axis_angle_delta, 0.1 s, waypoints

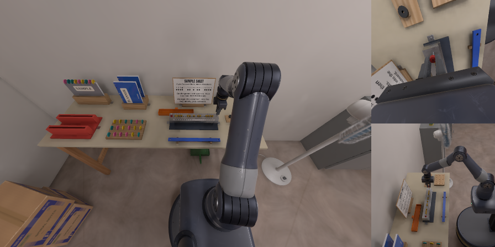R 585 -61 121, 0 0 -100, -100 2 0, 14. Base. Head 0 52. Camera 17 153 723, 62 0 -79, 0 -100 0

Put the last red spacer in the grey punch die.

position: 0.0 0.1 -0.3; rotation: 0.22 0.93 0.30 0.3; gripper: 0.7
base: 0.0 0.1 0.0
head: -0.1 0.0
